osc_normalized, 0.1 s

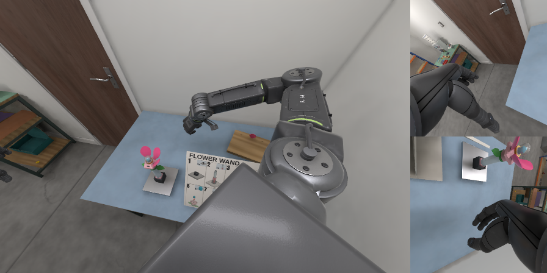R 448 -329 257, 26 -60 -76, 38 79 -49, 22, tips 12 22 105, 20 57 105, 5 57 105, -8 34 55, -18 33 50. L 575 197 425, 0 0 -100, -100 0 0, 81, tips 13 10 103, 18 -89 104, 3 -90 105, -11 -90 102, -24 -88 86. Base. Head -44 51. Camera 108 -53 741, 44 -44 -78, -70 -72 0

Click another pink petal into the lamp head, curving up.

[-0.032, -0.098, -0.030, 0.007, -0.021, -0.204, 0.45, 0.000, 0.000, 0.000, 0.000, 0.000, 0.000, 0.000, 0.000, 0.000, 0.000, 0.000, 0.000, 0.000, 0.000, 0.000, 0.000, -0.002, 0.000, 0.000, 0.000, 0.000, -1.00, 0.000, 0.000, 0.000, 0.000, 0.000, 0.000, 0.000, 0.000, 0.000, 0.000, 0.000, 0.000, 0.000, 0.000, 0.000, 0.000, 0.000, 0.000, 0.000, 0.000]
